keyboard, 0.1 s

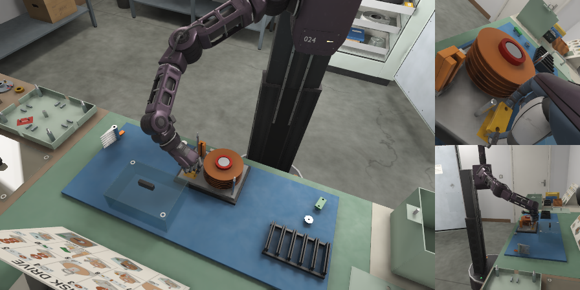R -53 728 548, 2 100 1, 92 -1 -38, 25, tips 13 14 104, 13 66 105, 5 38 53, -8 35 47, -18 35 43. Base. Camera 799, 4 74 67, 100 -5 0

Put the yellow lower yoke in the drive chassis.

> f1 x15
